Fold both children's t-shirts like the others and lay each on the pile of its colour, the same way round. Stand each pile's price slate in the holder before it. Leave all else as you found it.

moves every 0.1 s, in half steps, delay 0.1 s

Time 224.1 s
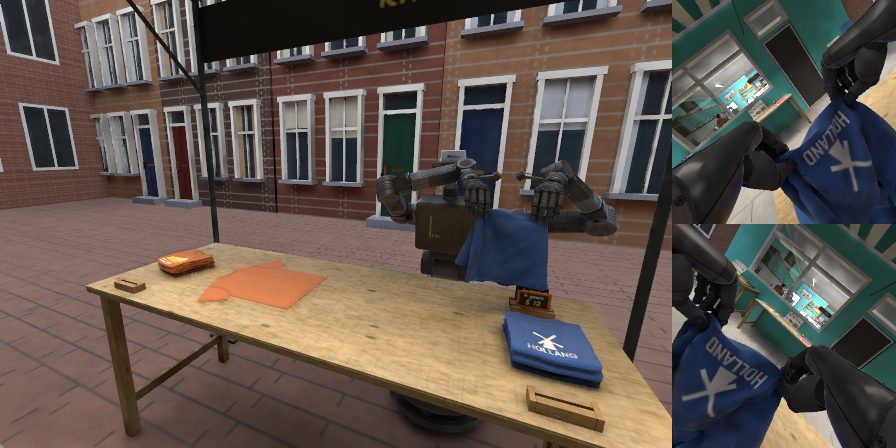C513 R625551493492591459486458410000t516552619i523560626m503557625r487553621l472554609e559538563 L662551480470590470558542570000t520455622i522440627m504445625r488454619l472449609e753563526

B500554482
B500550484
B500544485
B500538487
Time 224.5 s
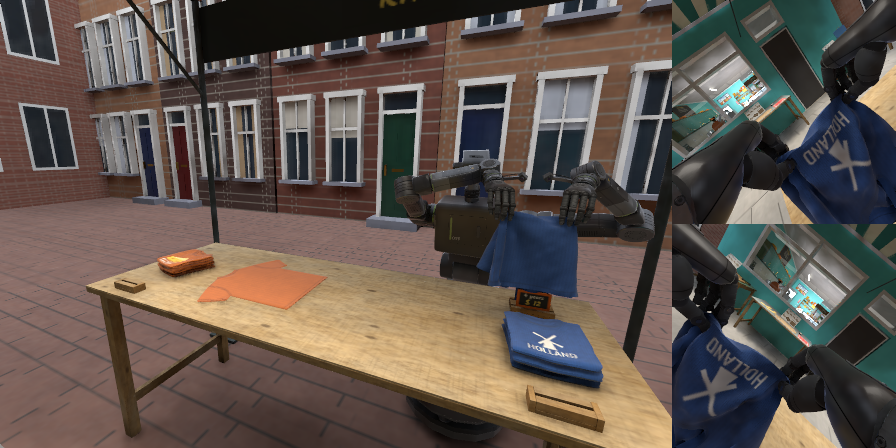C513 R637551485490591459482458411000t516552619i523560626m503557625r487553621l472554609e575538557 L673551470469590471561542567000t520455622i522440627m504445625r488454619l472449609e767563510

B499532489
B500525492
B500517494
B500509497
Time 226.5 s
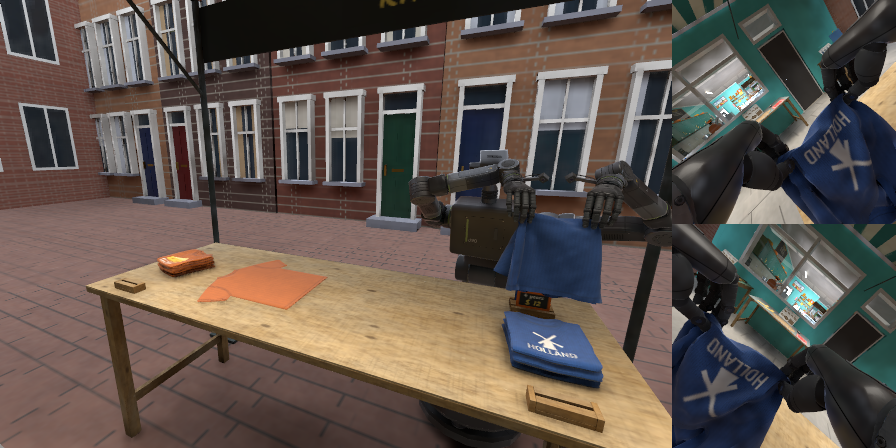C513 R644551479489591459479458412000t516552619i523560626m503557625r487553621l472554609e584538553 L680551462468591472563542565000t520455622i522440627m504445625r488454619l472449609e774563501

hold
R499504510 L501502508
R500510514 L500508514
R501514518 L501512518
R501514518502502500500 L501514518
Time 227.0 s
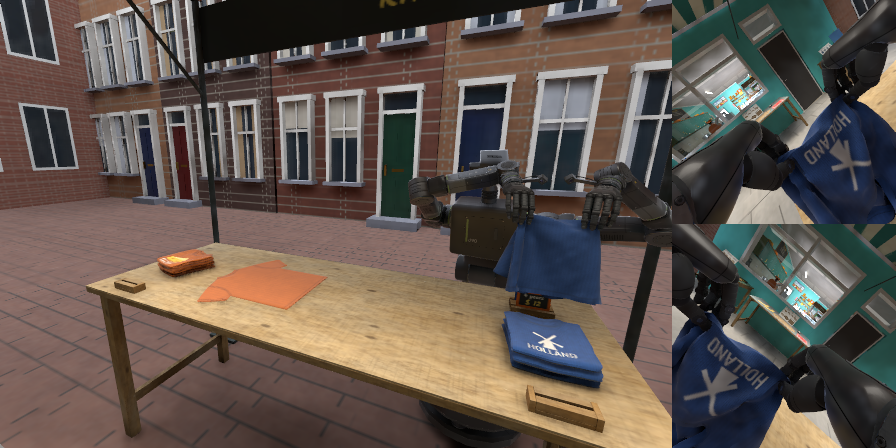C513 R644553481489591459479458412000t516552619i523560626m503557625r487553621l472554609e583538553 L680553465468590472563543565000t520455622i522440627m504445625r488454619l472449609e775564502

R501516518 L501518518
R501518518 L501520518
R499522518500500498500 L502522516502500498500
R500524516 L500522514
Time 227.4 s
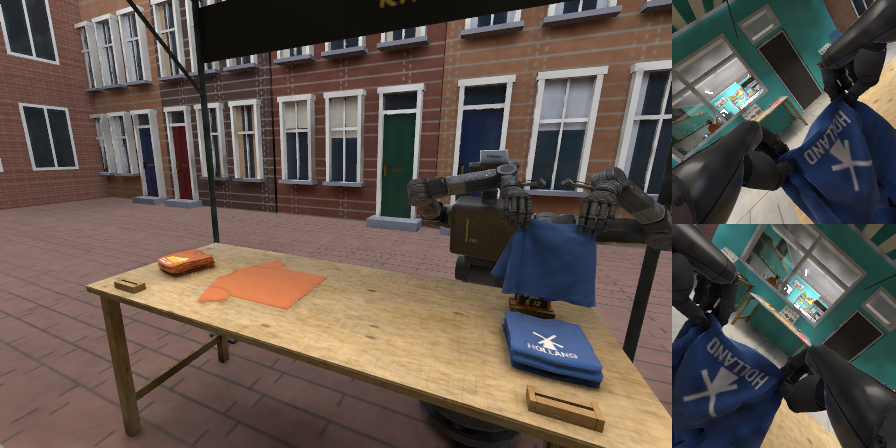C513 R645557484489591460479459411000t516552619i523560626m503557625r487553621l472554609e582540553 L681557467468591472563542565000t520455622i522440627m504445625r488454619l472449609e777566504

R498526512 L498524512
R499528508502500500500 L497526508
R497530504 L497530504502502500500
R496532501502500498500 L496532501502502498500
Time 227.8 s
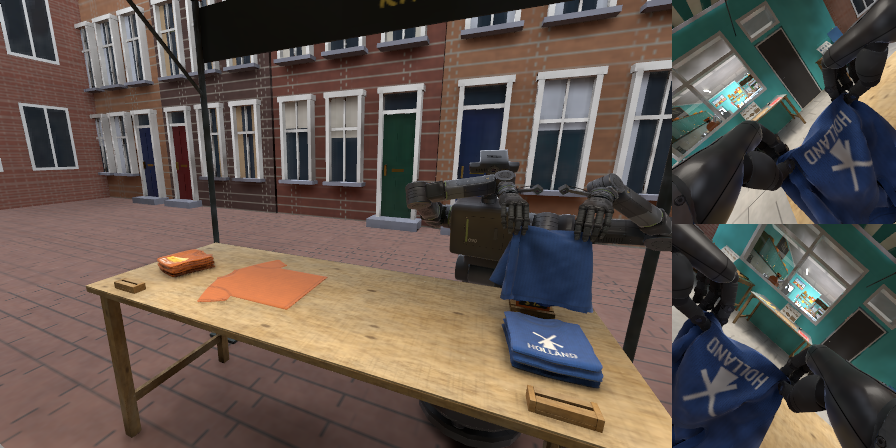C513 R644563485489591461478460411000t516552619i523560626m503557625r487553621l472554609e581543552 L680563468468591473564541565000t520455622i522440627m504445625r488454619l472449609e778569505

R494534497 L494534497
R493534493502502498500e499514494 L491534495
R491534491e499512496 L491534491502500500500e501508504
R491532489502500500500 L491532489
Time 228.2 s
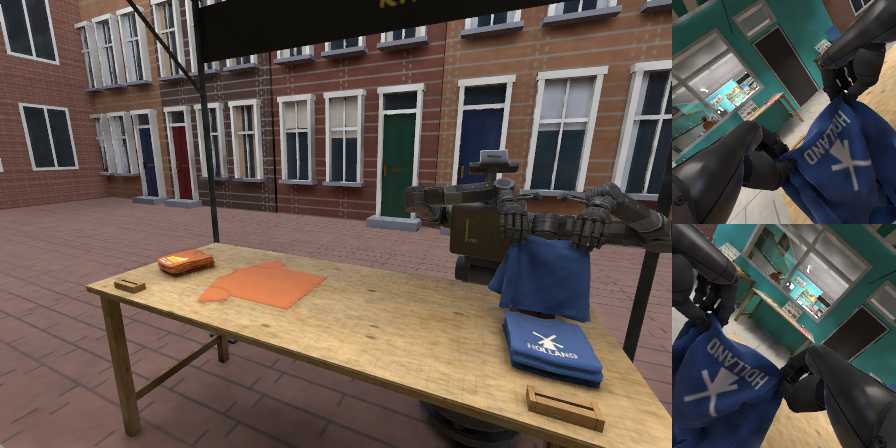C513 R643571483490592462477461411000t516552619i523560626m503557625r487553621l472554609e579546552 L679571467469592475564540565000t520455622i522440627m504445625r488454619l472449609e779571506

R490530484 L492528485502500498500
R489526480502500498500 L491526481502500498500
R485526476 L487526474
R484526473502500498500 L484526471502500498500
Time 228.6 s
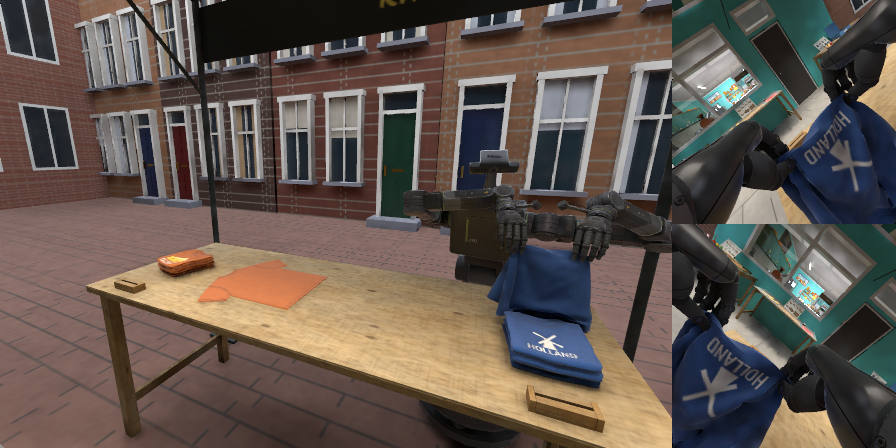C513 R641577479491593464478463410000t516552619i523560626m503558625r487553621l472554609e578551551 L677577462470592476564538566000t520455622i522440627m504445625r488454619l472449609e779571506

R484526469 L482524469
R482522467 L482524467
R483524465502500498500 L483526465502500500500
R481524465 L483522465
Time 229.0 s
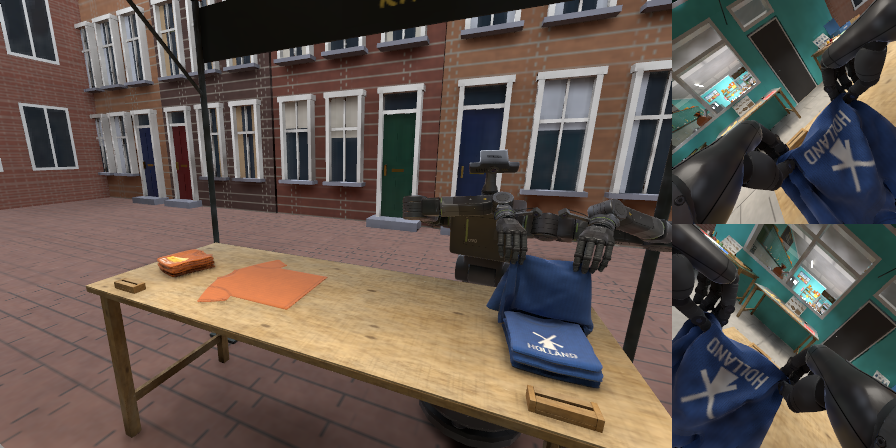C513 R638583472491593465477464409000t516552619i523560626m503558625r487553621l472554609e578555549 L674583455470593478565537567000t520455622i522440627m504445625r488454619l472449609e776570503

R481524463e503514494 L481522463502500498500
R481524465500500498500 L481524465
R482524467502500498500 L482524467
R484526469 L484526469502500500500
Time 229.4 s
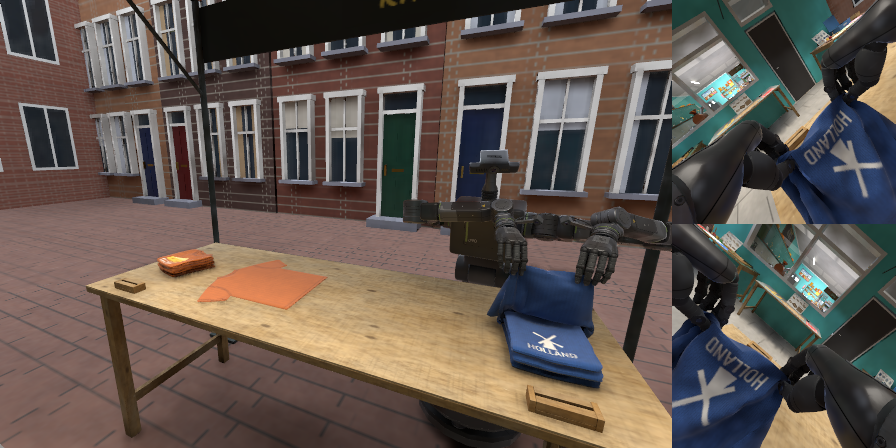C513 R634589463493594467477466409000t516552619i523560626m503558625r487553621l472554609e578559548 L670589446471593479565535567000t520455622i522440627m504445625r488454619l472449609e773569499

R484526469 L484526468e484492484
R484526468502500500500 L484526469502500498500e482490481
R484524469 L484522469e482492481
R484526471502500498500 L484524469e480496481
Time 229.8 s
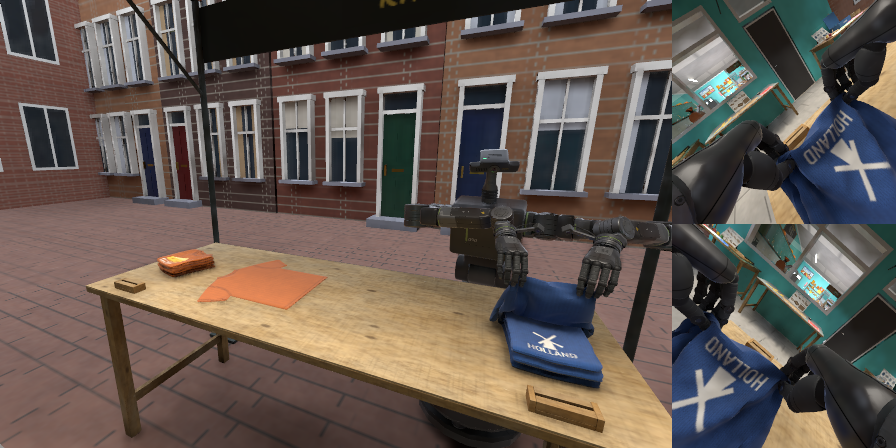C513 R631595456493595469477468408000t516552619i523560626m503558625r487553621l472554609e579562547 L666595439472594481566533568000t520455622i522440627m504445625r488454619l472449609e769567495

R482524469 L484524469502500500500e480494483
R484522469 L484522471
R486522472500500498500 L484522471
R486522472502500498500 L486524472500498498500
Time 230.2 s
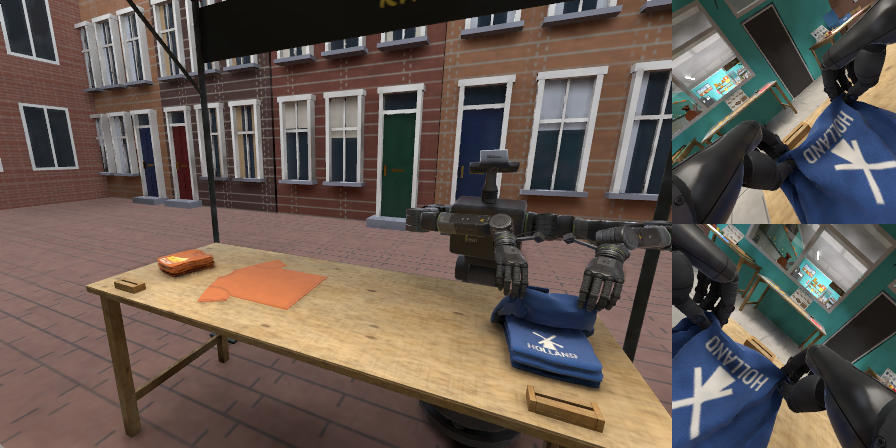C513 R628600449494595470477469408000t516552619i523560626m503558625r487553621l472554609e581566545 L663600433472594482566532568000t520455622i522440627m504445625r488454619l472449609e765566492

R484522471 L486522470502498498500
R484522471 L484520471
R485520474500502498500 L484518473
R485518474 L485518474500500498500
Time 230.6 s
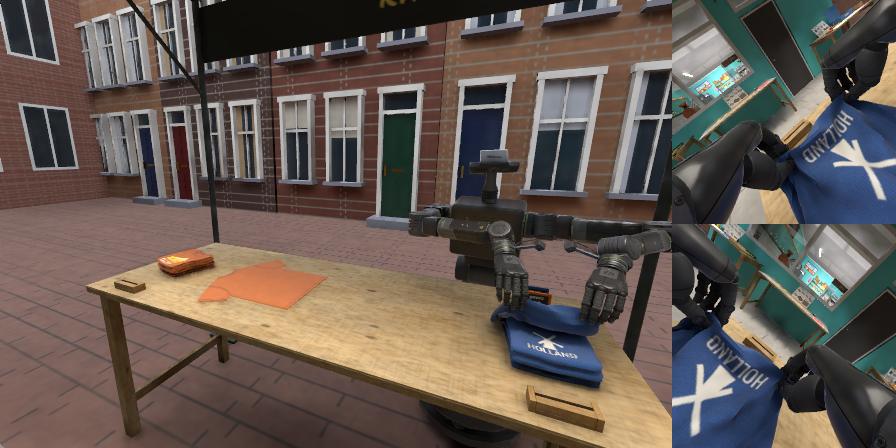C513 R625605444494596471476471407000t516552619i523560626m503558625r487553621l472554609e584570544 L661605427473595483565531569000t520455622i522440627m504445625r488454619l472449609e760566488

R485518474502500500500 L487518474
R487516474 L487518474
R487516476500500498500 L487516476502500500500
R487516478500500498500 L487514476
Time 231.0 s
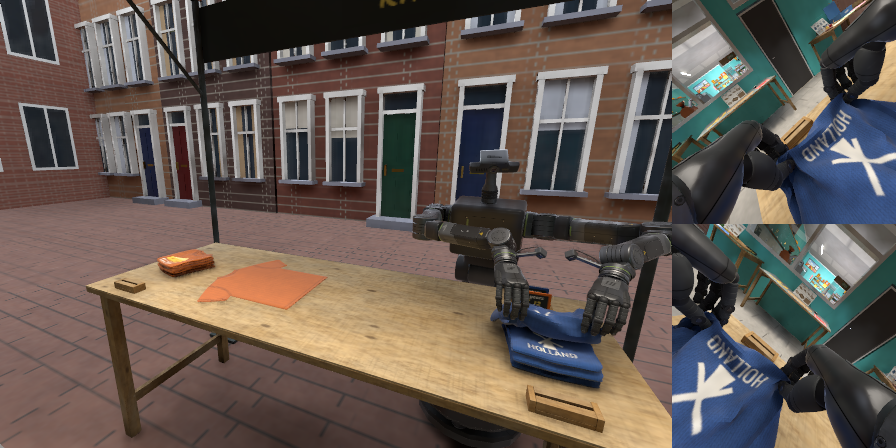C513 R622609438495596472476472407000t516552619i523560626m503558625r487553621l472554609e587572542 L658609421474595484566530569000t520455622i522440627m504445625r488454619l472449609e755566485

R487514480 L489514478
R489512480e524502487 L489512480500500498500
R490510482500500500500 L488510482
R490510482 L490510482e477496489
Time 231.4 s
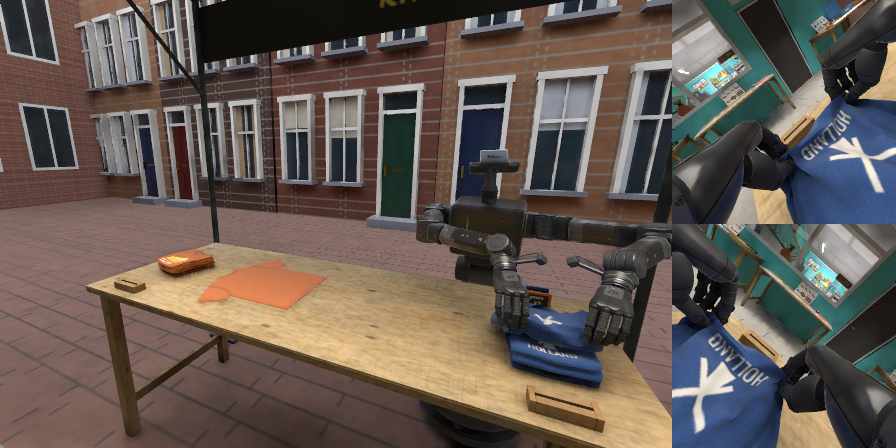C513 R620612433495596473477473407000t516552619i523560626m503558625r487553621l472554609e591573540 L656613416474596485566528570000t520455622i522440627m504445625r488454619l472449609e751567483

R490510484502502498500 L492510485502500500500
R492508487 L492506485
R491506489 L491506489
R493506491 L493506491
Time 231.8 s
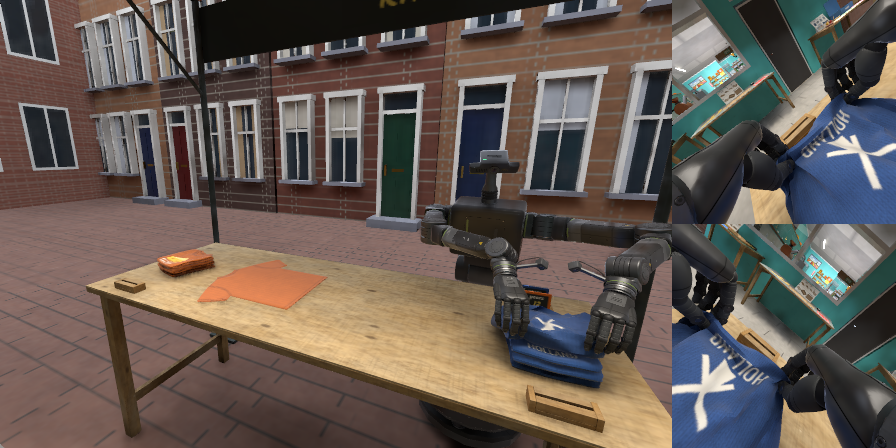C513 R618615429496597475476474406000t516552619i523560626m503558625r487553621l472554609e595575539 L654615413474596486566528570000t520455622i522440627m504445625r488454619l472449609e747567481

R497502495 L495504495
R498498500
hold
L500496502
hold
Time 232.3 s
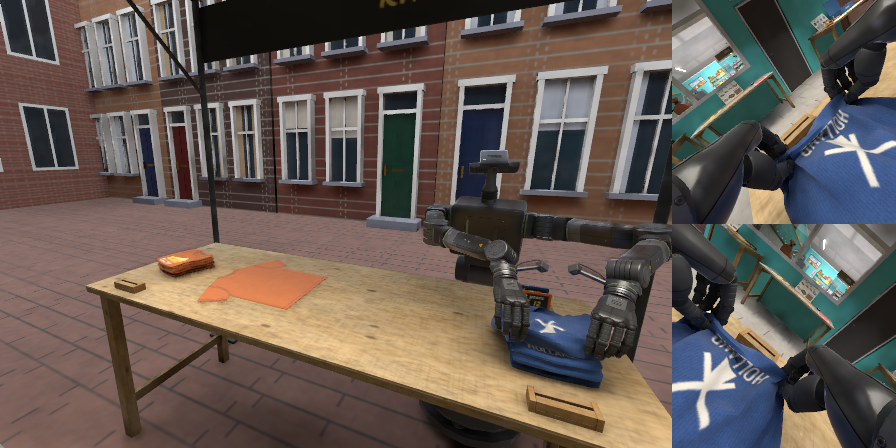C513 R618615429496597474476474407000t516552619i523560626m503558625r487553621l472554609e596575538 L654615412474596486566528570000t520455622i522440627m504445625r488454619l472449609e746567480

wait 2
R498498500t504524484i497476489m501488494l500501500 L498498502t501468480i498528487m501511494r500499501l500499500
R496498497t502509495i497485495m501493497r500503500l500503500 L498496498t498483492i498518493m501506497r500495502l500496500
R497496495t500487503i499498498m501502499r500509500l500508500 L497496495t495506501i500503498m501496500r500490502l500489500
R496494497t500483505i500499500m501501500r500506500l500506500 L497496495t495509502m501498500r500490502l500493500
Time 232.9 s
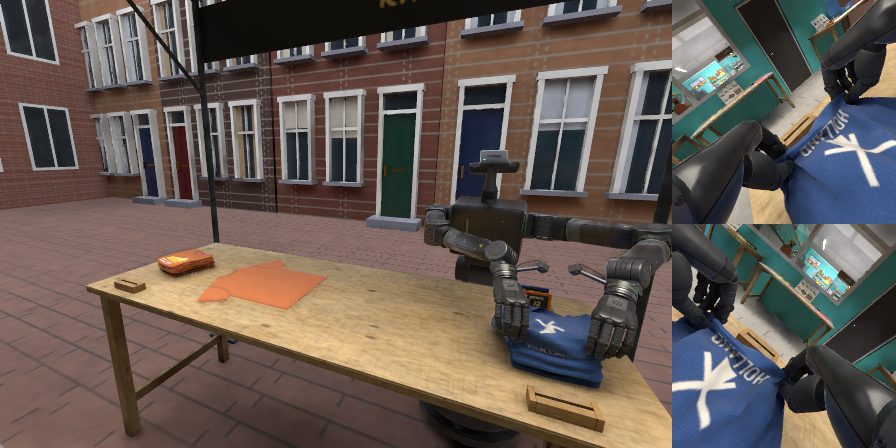C513 R617615427496597474476474407000t515548620i521560625m504559625r487558621l472559609e597576538 L653615411474596486566528570002t519458623i521440626m504443625r488447621l472442609e745567480

R496492497t500475505i500505499m501508500r500509500l500509500 L496494497t494516502i501497498m500492500r500488501l501493500
R496492497t500483503i500503500m500504500r500502500l500503500 L496492497t496510501i500499499m500497500r500495500
R498490498t500489501i500507500m500507500r500507500l501507500 L496490497t497513500i500493500m500493500r500492500l500492500
R498488500t500499500i500502500m500501500r500502500l501503500 L496488497t500503500i500497501m500498500r500497500l500495500
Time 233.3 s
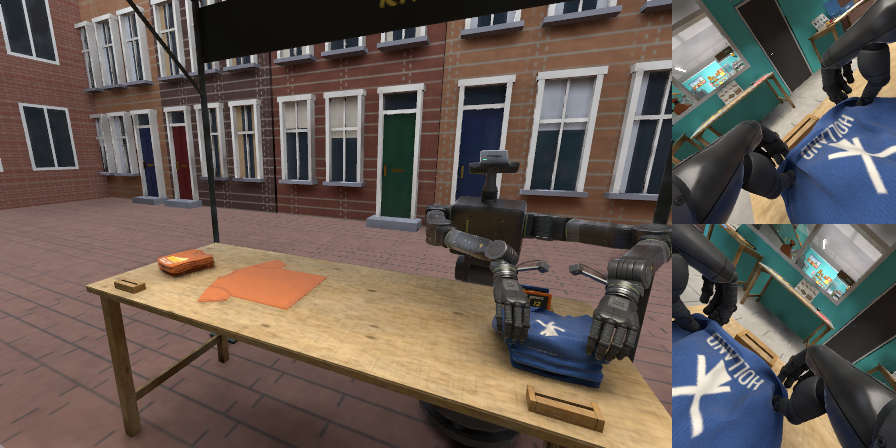C513 R617614426495597474476474407021t515527624i521563625m504564625r487563621l472565609e599575537 L653614410474596486566528570018t514471624i521438625m504438625r488438621l473437609e744567480

R498482500t500496500i500507500m500506500r500508500l500508500 L498482500t501505500i500492501m500493500r500492500l500491500
R498476502t500499500i500502500m500502500r500503500l500503500 L498476502t501500500i500497500m500497500r500496500l500496500
R499468504t500493500i500507500m500508500r500508500l500507500 L499468504t501506500i500493500m500492500r500492500l500492500
R499460506t500498500i500502500m500502500r500502500l500502500 L501460506502500498500t500501500i500499500m500498500r500498500l500499500
